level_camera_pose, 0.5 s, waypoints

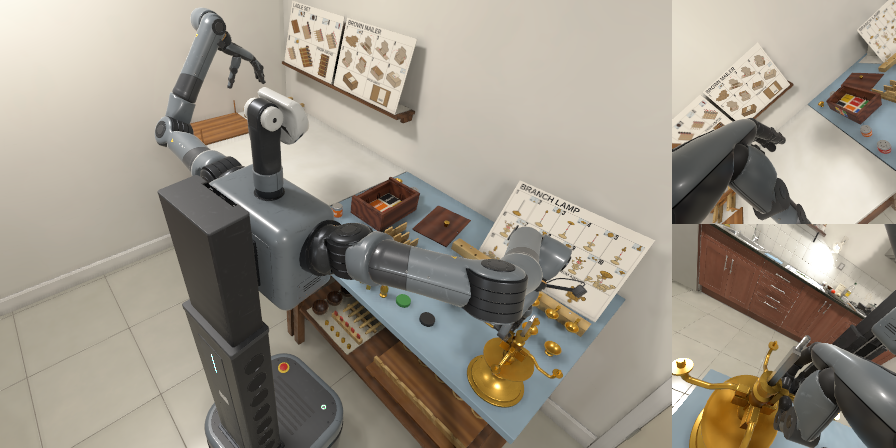R 460 784 552, 5 99 -11, -87 -1 -50, 0, tips 17 35 107, 25 55 109, 6 45 63, -14 43 57. L -289 470 1332, 0 100 0, -81 1 -58, 96, tips 17 13 122, 29 -106 123, 6 -107 125, -18 -107 121. Base. Camera 966, 3 63 77, 100 -5 0
R615696388505599489413499450000t500500500i500500500m500500500r500500500 L428617583500600500419501442096t500500500i500500500m500500500r500500500 B500500500

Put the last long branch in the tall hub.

R615696388506599488413499450000t505517491i499482486r500499500 L427618583500600500419500442096
